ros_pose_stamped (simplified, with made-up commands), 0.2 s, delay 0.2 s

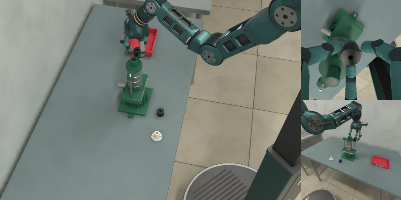R 567 174 254, 0 0 -100, -69 -72 0, 39, tips 0 -28 153, 24 14 153, -24 14 153. Base. Camera -356 781 1363, 49 -36 -79, -59 -81 0
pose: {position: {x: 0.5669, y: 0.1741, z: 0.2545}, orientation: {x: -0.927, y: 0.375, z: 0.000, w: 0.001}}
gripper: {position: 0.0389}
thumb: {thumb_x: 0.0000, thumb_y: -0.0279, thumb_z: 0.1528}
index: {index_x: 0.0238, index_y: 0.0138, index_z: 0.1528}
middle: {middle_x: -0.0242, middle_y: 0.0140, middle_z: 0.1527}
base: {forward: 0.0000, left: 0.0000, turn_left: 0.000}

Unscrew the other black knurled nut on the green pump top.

pose: {position: {x: 0.5660, y: 0.1746, z: 0.2539}, orientation: {x: -0.969, y: 0.246, z: -0.001, w: 0.001}}
gripper: {position: 0.0111}
thumb: {thumb_x: 0.0000, thumb_y: -0.0062, thumb_z: 0.1450}
index: {index_x: -0.0008, index_y: -0.0009, index_z: 0.1409}
middle: {middle_x: 0.0010, middle_y: -0.0005, middle_z: 0.1410}
